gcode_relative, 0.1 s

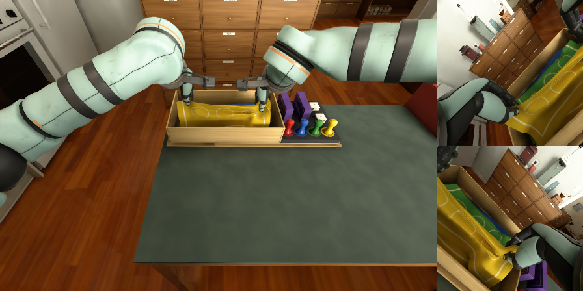R 678 -105 83, -1 0 -100, 100 -2 -1, 0, tips 10 38 102, 17 44 104, 3 48 105. L 682 78 102, 8 0 -100, -100 2 -8, 0, tips 13 -36 103, 18 -45 105, 4 -44 104. Base. Head 0 28. Camera 268 0 401, 66 0 -75, 0 -100 0

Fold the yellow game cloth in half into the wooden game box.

T1 G91 G1 X1.4 Y-0.1 Z-1.5 A0.0 B0.6 C0.0 S0.0
T2 G91 G1 X3.8 Y0.3 Z-3.1
